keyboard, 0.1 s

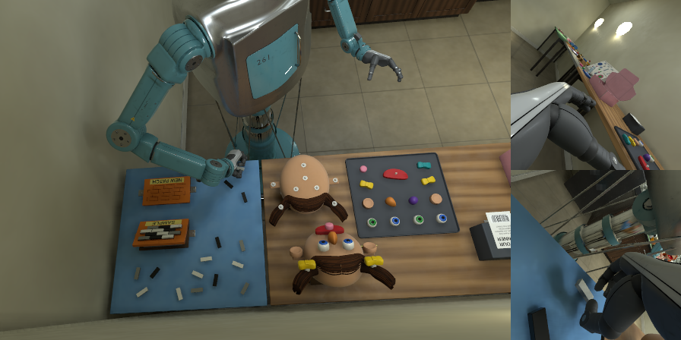R -111 1105 464, 37 93 -8, 20 0 98, 9, tips 18 30 106, 18 64 108, 6 43 75. L 446 1035 808, 0 0 -100, -100 -2 0, 96, tips 15 12 123, 21 -106 124, 4 -106 125. Base. Camera 1114, -5 92 38, 100 6 0

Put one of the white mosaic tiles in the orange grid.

R> f3
